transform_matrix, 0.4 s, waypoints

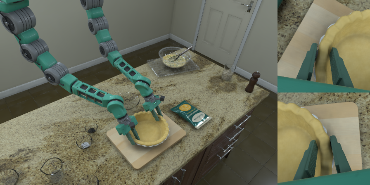R 670 -120 54, 60 0 -80, -1 -100 0, 30. L 673 105 54, 60 -1 -80, 0 -100 1, 29. Base. Camera 1083 -671 994, -46 61 -65, 78 62 3
right matrix: 0.802 -0.010 0.598 0.670 -0.009 -1.000 -0.004 -0.120 0.598 -0.002 -0.802 0.054; gripper: 0.030
left matrix: 0.802 -0.005 0.597 0.673 0.004 -1.000 -0.013 0.105 0.597 0.012 -0.802 0.054; gripper: 0.029
base: 0.000 0.000 0.000

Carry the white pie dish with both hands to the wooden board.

right matrix: 0.801 -0.010 0.599 0.672 -0.009 -1.000 -0.005 -0.118 0.599 -0.001 -0.801 0.054; gripper: 0.060
left matrix: 0.801 -0.015 0.599 0.675 -0.009 -1.000 -0.013 0.102 0.599 0.005 -0.801 0.054; gripper: 0.060
